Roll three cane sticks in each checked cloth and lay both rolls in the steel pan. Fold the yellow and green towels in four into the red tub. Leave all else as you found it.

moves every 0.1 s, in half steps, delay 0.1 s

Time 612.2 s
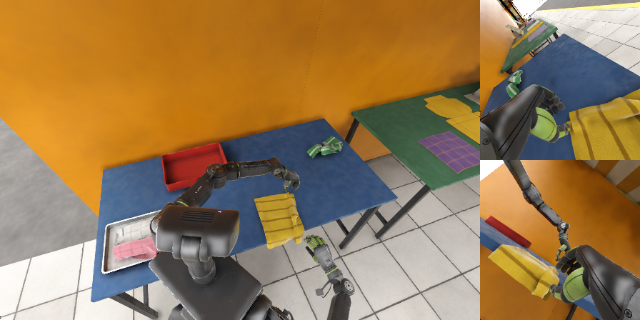C549 R577773356462555575476416549034t515523625i521571625m504571625r487571621l472574609e565749249 L565762431502600491405499468029t515475625i521431626m504431625r487431622l473429610e471700403

B500499501
B500498502
R496498499500502500500 B499498502
B499497503
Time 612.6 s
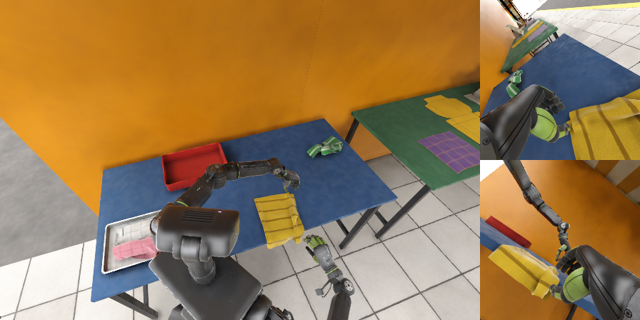C549 R577773356462555575476416549034t515523625i521571625m504571625r487571621l472574609e565749249 L565762431502600491405499468029t515475625i521431626m504431625r487431622l473429610e471700403

B499497503
R498498499500502500500 B499496504
B499496504
R496496500500502500500 B499495505
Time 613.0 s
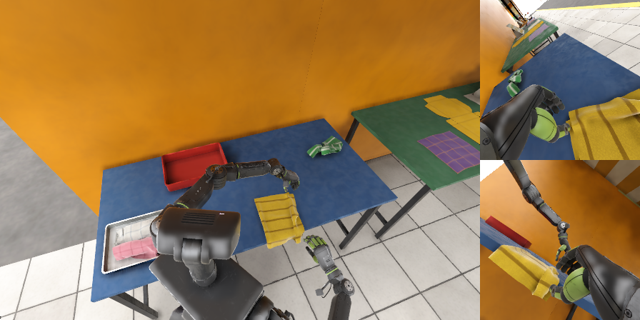C549 R577773356462555575476416549034t515523625i521571625m504571625r487571621l472574609e566749248 L565762430502600491405499467029t515475625i521431626m504431625r487431622l473429610e471700402

B499495506
R496498499500502500500 B499494507
R496498499501504498500 B499493507
R496498500501504498500 B499493507
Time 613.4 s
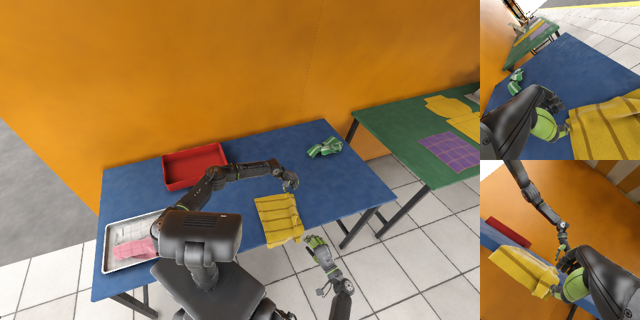C549 R576773356462555575476416549034t515523625i521571625m504571625r487571621l472574609e568749247 L563762430502600491406499465029t515475625i521431626m504431625r487431622l473429610e470700400

R496498500500504500500 B498493508
R494498500 B498492508
R494496500500504500500 B498491509
R496498499 B498491509
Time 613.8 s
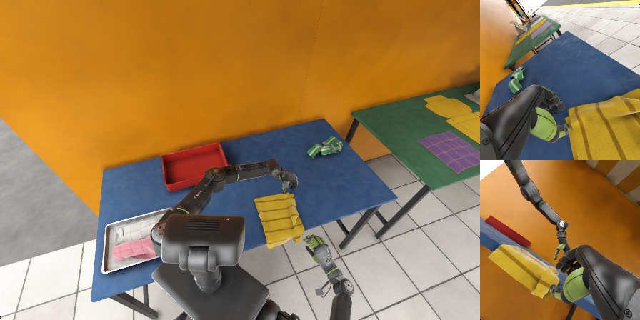C549 R576773356462555575476416549034t515523625i521571625m504571625r487571621l472574609e570750245 L562762430502600492407499463029t515475625i521431626m504431625r487431622l473429610e470700397

R496498499500504500500 B498491510
R494498500500504500500 B498490510
R493498502500504500500 B498490511
R494498500500504500500 B498489511
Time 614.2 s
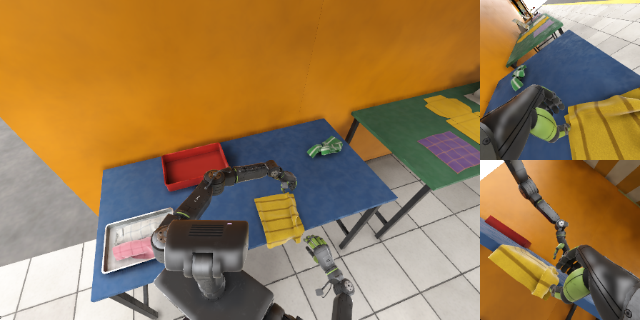C549 R576773356463555575476416549034t515523625i521571625m504571625r487571621l472574609e572750244 L561762429502600492408499461029t515475625i521431626m504431625r487431622l473429610e470700394

R494498498500506500500 B498489512
R496498499500506500500 B498488512
R494498500500504500500 B498488513
R494496500500506500500 B497488513
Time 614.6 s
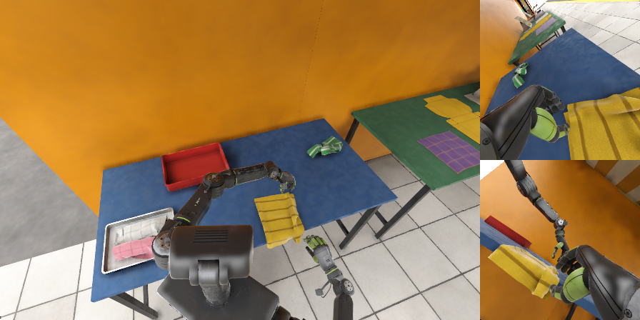C549 R577773356463555575477416549034t515523625i521571625m504571625r487571621l472574609e576751242 L559762429503600492409499458029t515475625i521431626m504431625r487431622l473429610e469700390

R494496500500506500500 B497487513
R492498499501506498500 B497487514
R494498500501506498500 B497486515
R493498502500506500500 B497486515
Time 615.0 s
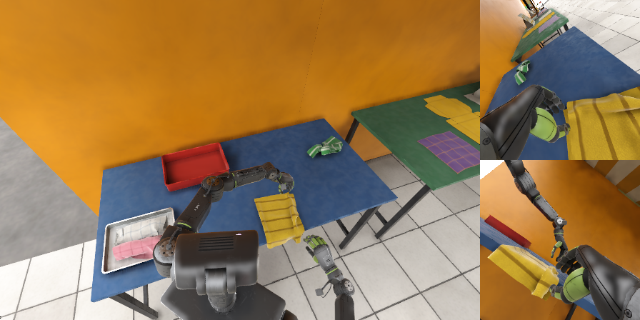C549 R576773356463555575476416549034t515523625i521571625m504571625r487571621l472574609e579752241 L557762428503600492411499454029t515475625i521431626m504431625r487431622l473429610e469700386

R494498500500506500500 B497486514
R494498500500506500500 B497486515
R494498500500506500500 B497485516
R494498500500506500500 B497485516
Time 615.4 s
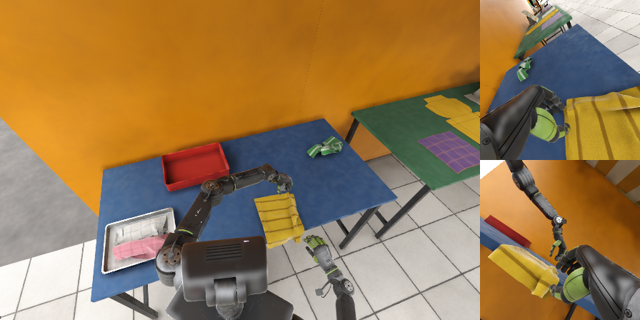C549 R576773356463555575476416549034t515523625i521571625m504571625r487571621l472574609e585753239 L554762426503600492414499449029t515475625i521431626m504431625r487431622l473429610e468700379

R494498500500506500500 B497485516
R492498499500506500500 B497484516
R492498499500506500500 B497484516
R494498500500508500500 B497484517
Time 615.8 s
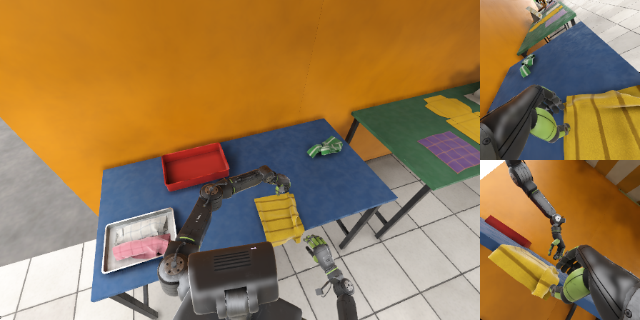C549 R576773356462555575476416549034t515523625i521571625m504571625r487571621l472574609e590754238 L552762425504600492416499445029t515475625i521431626m504431625r487431622l473429610e468700374

R492498499500508500500 B497484517
R492498499500506500500 B497483517
R494498500501506498500 B496483517
R494498500500508500500 B496483518
